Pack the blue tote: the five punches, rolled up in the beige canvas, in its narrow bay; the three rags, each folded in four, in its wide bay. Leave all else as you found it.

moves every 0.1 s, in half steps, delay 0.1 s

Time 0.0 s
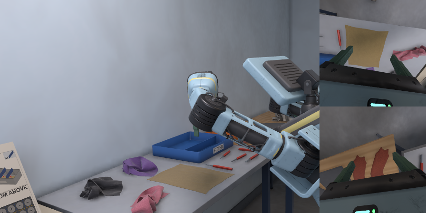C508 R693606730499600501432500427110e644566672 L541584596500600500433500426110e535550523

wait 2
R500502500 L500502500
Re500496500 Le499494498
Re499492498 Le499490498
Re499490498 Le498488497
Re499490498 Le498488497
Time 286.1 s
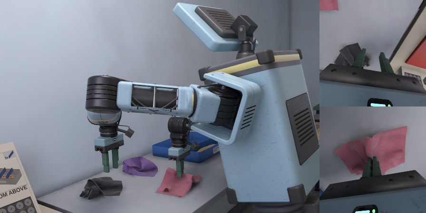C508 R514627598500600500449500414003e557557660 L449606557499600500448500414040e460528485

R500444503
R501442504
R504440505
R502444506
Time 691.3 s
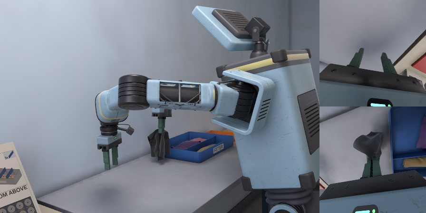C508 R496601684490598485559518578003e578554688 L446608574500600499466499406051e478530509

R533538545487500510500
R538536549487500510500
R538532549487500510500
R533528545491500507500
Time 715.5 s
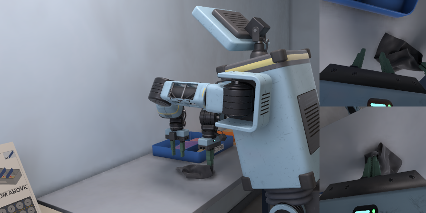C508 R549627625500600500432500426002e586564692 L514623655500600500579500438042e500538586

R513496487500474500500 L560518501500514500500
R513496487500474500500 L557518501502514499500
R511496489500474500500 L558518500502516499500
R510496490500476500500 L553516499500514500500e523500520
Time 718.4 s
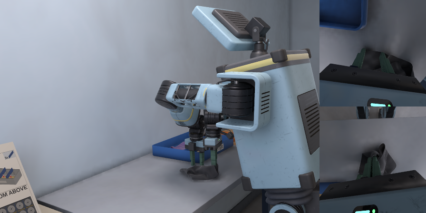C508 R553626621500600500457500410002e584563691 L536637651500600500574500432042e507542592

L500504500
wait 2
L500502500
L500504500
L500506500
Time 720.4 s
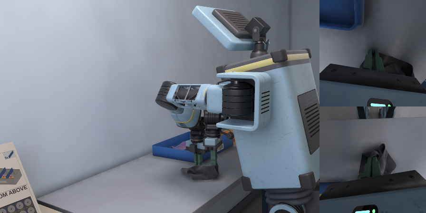C508 R553626621500600500457500410002e584563691 L537638650500600500573501432004e507543592

L502504499
hold
L502506499
hold
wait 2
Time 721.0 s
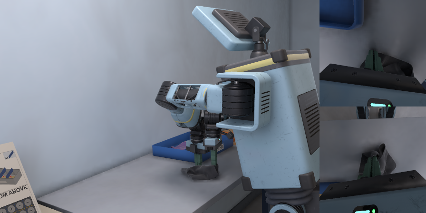C508 R553626621500600500457500410002e584563691 L537638650499600500573501432003e507543592

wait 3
R501490494501498502500 L483476508
R501478492501496502500 L464444516499498498500
R500470490502494499500 L454428516
R500470490502494499500 L458430508499498498500
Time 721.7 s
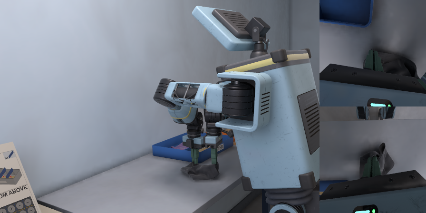C508 R553623620499600500458500409002e583561691 L532630652500600500574500433002e505540591

R502468493500494500500 L462434500500496500500
R500464497 L466436489500494500500
R500462500500492500500 L471440477500486500500
R501458502499488498500 L468444466500476500500
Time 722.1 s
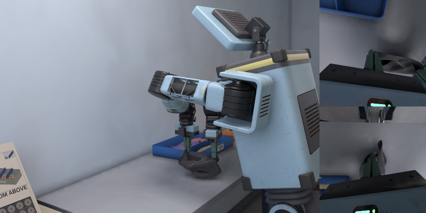C508 R553615619499600501462500408002e581557690 L524616651500600500577500436002e500532586

R501452504500486500500 L465448456500472500500
R501450507500486500500 L463450450499472498500
R502448509502488499500 L461450444497470500500e473452443
R502446509502488499500 L461452441497470500500e476450437
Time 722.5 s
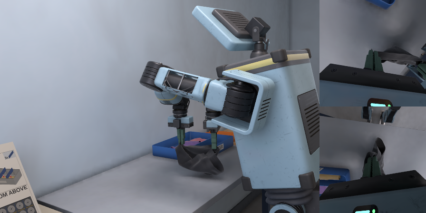C508 R553604620499600500472500404002e581551691 L517604641501600500588499453002e493522575

R501448507500486500500 L464452442500470500500
R497448505500486500500 L467452445500470500500
R494450505499488498500 L474454444497470500500
R491450507500488500500 L478452443497468500500
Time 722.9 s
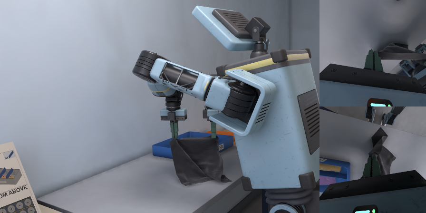C508 R553593621500600501481500402002e581544692 L510594628501600501597499475002e488512561

R491452507500486500500 L483450440500466500500
R488452507500486500500 L489450435500466500500
R487454506502488499500 L496454434498468501500
R487456506502488499500e499468496 L502456438497468500500e506464437
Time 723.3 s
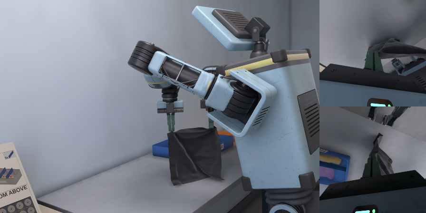C508 R551582623499600500491500400002e582537693 L507583614500600501600500499002e486505546

R488458504500486500500 L508458443499468498500e510464439
R493462501500486500500 L513460449500468500500
R496466498500488500500 L517466454498468501500
R496468498500490500500 L519466460499470498500
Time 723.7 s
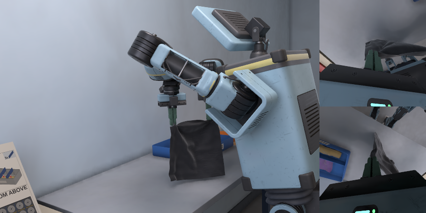C508 R549573623500600500501500400002e581532692 L509574602500600501597500524002e488497533

R497472500500490500500e502474496 L522470460499470498500
R498472497500490500500e505468496 L525472460500470500500
R498472497500490500500e503466495 L527474461500470500500e510490464
R499476498500490500500e503470495 L530476461499470498500e501502466
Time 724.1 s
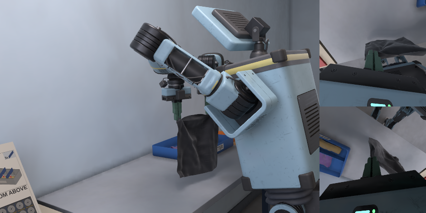C508 R548566623500600500508500400002e582526691 L514567594500600501589499545002e492493523

R499480498500490500500 L530480464499470498500e505500471
R498480497500490500500 L528480468500474500500e506498472
L520490480498484501500e500502487
R500498500 Le498502497
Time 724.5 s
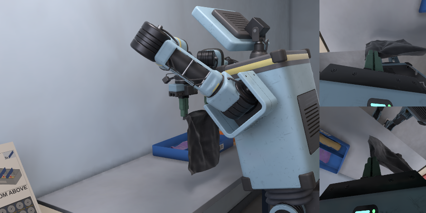C508 R548562622500600500515500401002e582522690 L520563586500600501578499562002e493492516

L500500500
hold
hold
hold
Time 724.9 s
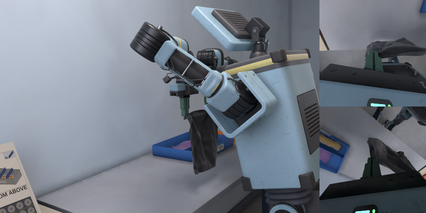C508 R548562622500600500515500401002e582522690 L521563586500600500578500563002e492493516

hold
hold
hold
hold
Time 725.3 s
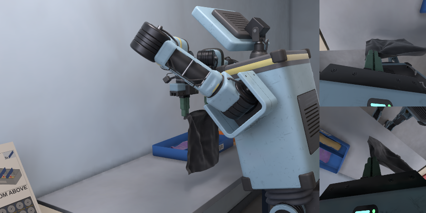C508 R548562622500600500515500401002e582522690 L521563586500600500578500563002e492493516

hold
hold
hold
hold
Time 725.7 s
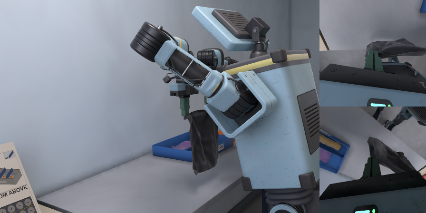C508 R548562622500600500515500401002e582522690 L521563586500600500578500563002e492493516

hold
hold
hold
hold
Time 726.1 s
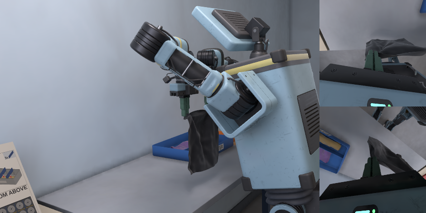C508 R548562622500600500515500401002e582522690 L521563586500600500578500563002e492493516

hold
hold
hold
hold
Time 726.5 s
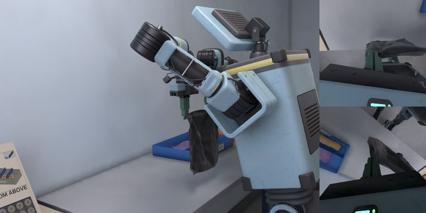C508 R548562622500600500515500401002e582522690 L521563586500600500578500563002e492493516

hold
hold
hold
hold
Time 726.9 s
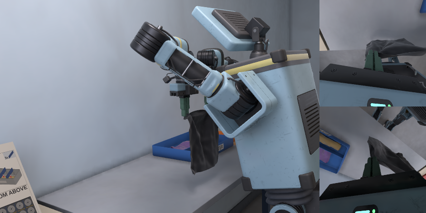C508 R548562622500600500515500401002e582522690 L521563586500600500578500563002e492493516

hold
hold
hold
hold
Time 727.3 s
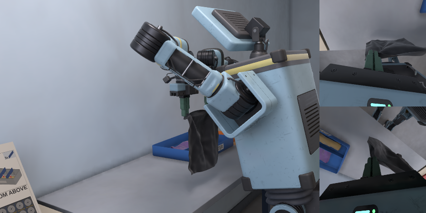C508 R548562622500600500515500401002e582522690 L521563586500600500578500563002e492493516

hold
hold
hold
hold
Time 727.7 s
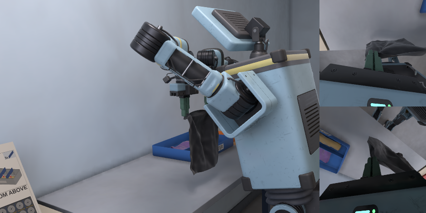C508 R548562622500600500515500401002e582522690 L521563586500600500578500563002e492493516

hold
R498502501 L498504501500498500500
R494516505 L494522505500496500500
R489532511 L486542511499494498500
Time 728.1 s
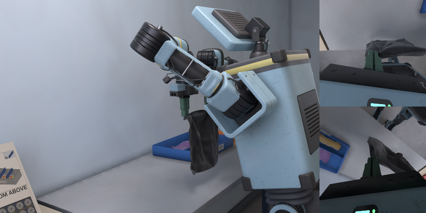C508 R548563622500600500515500401002e582522690 L520564586500600500577500563002e492493516

R482542516 L478554515499492498500
R476544519 L475554517500494500500e486516521
R474548518 L472554519e487516526
R472550519 L472554522501498502500
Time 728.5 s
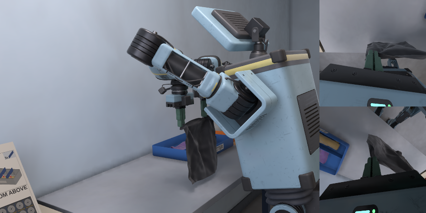C508 R543572626500600500515500401002e582528691 L516575589501600500575500567002e489497521

R467556526 L467556526
R462564530 L461562528
R455562533500504500500 L456562535
R450564537500506500500 L453564537
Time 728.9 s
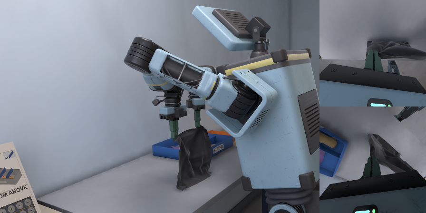C508 R536584632500600500515500401002e582535692 L508588595500600500574500567002e485502527

R447568539501506502500 L448566541
R444570542501506502500 L442570543e486540544
R444570542500506500500 L442568543
R445568541500508500500 L447564542
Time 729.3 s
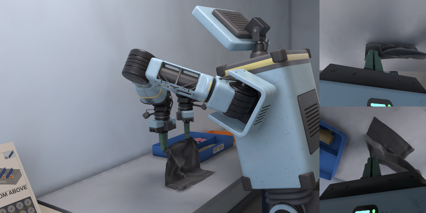C508 R524600641501600500510500400002e581544692 L496603604501600499574500567002e482511537

R446562538501508502500 L450560540
R450560537501506502500 L453558537e488564527
R452558536500506503500 L456556535
R453558534500506503500 L455554533
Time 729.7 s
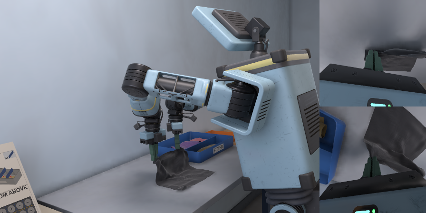C508 R513613649501600500505500400002e578551689 L485616612500600499574500567002e479523545

R456552532500506500500 L459548532
R458548531500506500500 L462546530
R461544528501506502500 L465542527
R464542526501506502500 L469538525
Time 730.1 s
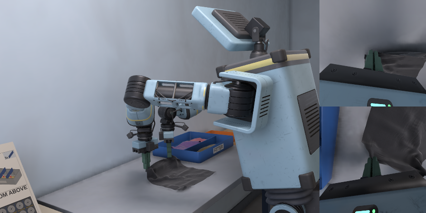C508 R503625657501600500500500400002e574557684 L476627619500600499574500567002e479534551

R467538523501506502500 L472532522
R469536522500506500500 L472530519
R470530521500506500500 L475526520
R476526519500506500500 L480522516
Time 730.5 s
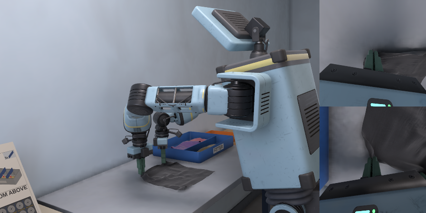C508 R496633662501600500495500400002e570561677 L470634624500600499574500567002e481541557

R486514511501504502500 L489512509
hold
R500500500 L500500500
hold
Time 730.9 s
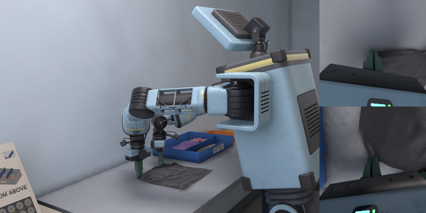C508 R493635664500600500493500400002e568563673 L468636625500600500574500567002e482545560

R500502503500500500511 L497502500502500499511
R502504509500504500500 L493502495
R504506515500506500523 L487504490500500500522
R504504518499506498500 L486504488
